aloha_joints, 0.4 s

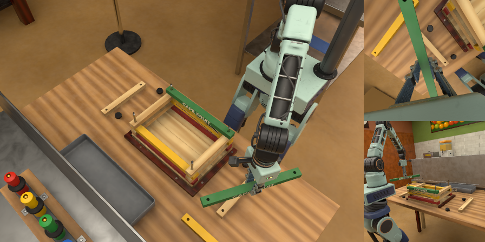R joints -22 29 4 103 -3 49 57, 471 204 186, -1 -1 -100, -49 -87 1, 27. Torso joints 402. Base. Camera 939 347 1154, -42 -40 -81, -68 73 -1
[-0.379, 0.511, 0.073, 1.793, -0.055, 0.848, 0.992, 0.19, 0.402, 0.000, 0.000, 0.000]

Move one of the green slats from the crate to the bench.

[-0.515, 0.667, 0.151, 1.675, -0.123, 0.807, 0.921, 0.00, 0.402, 0.000, 0.000, 0.000]
